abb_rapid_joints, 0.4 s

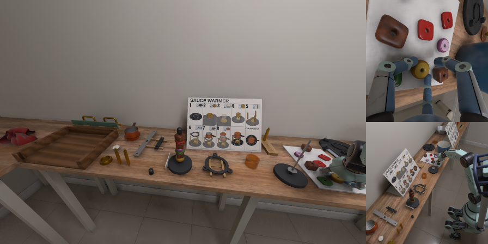R joints 45 14 97 3 21 67, 451 -452 36, 37 -51 -78, -42 -84 35, 39, tips 0 -29 146, 22 12 145, -24 16 146. Torso joints 67. Base. Camera 100 210 478, 88 0 -47, 0 -100 0
MoveAbsJ [44.7,13.6,97.2,3.1,21.3,66.9], vmax, fine, tool0;
g_MoveTo 39.3;
Set_thumb [0.0,-29.4,146.1];
Set_index [21.5,12.3,145.3];
Set_middle [-24.1,15.8,146.4];
Set_torso [66.5];
Set_base [0.0,0.0,0.0];

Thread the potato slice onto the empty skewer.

MoveAbsJ [45.8,11.0,93.5,5.2,27.6,63.8], vmax, fine, tool0;
g_MoveTo 24.3;
Set_thumb [0.0,-26.8,145.4];
Set_index [21.4,12.3,145.4];
Set_middle [-22.1,10.8,145.4];
